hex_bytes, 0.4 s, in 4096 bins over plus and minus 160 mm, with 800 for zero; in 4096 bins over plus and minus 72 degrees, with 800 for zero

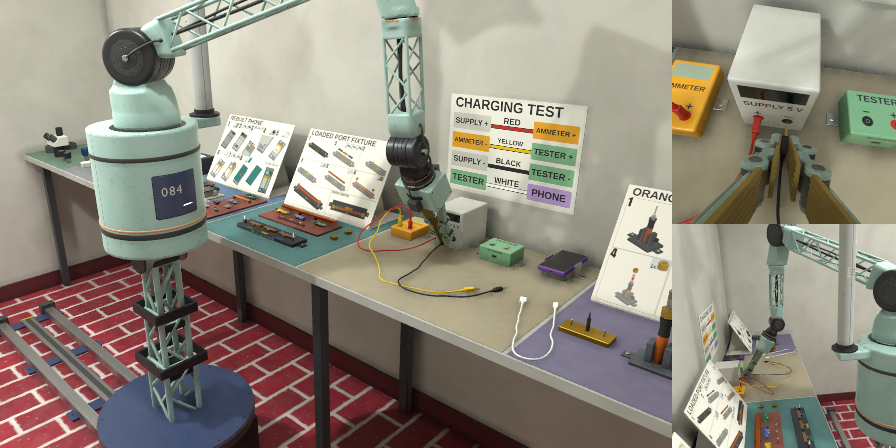R 306 613 1586, 38 84 39, 71 0 -70, 10. Base. Camera 670, 0 34 94, 100 1 0

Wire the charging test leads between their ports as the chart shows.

83A805822800800800FFE800800800
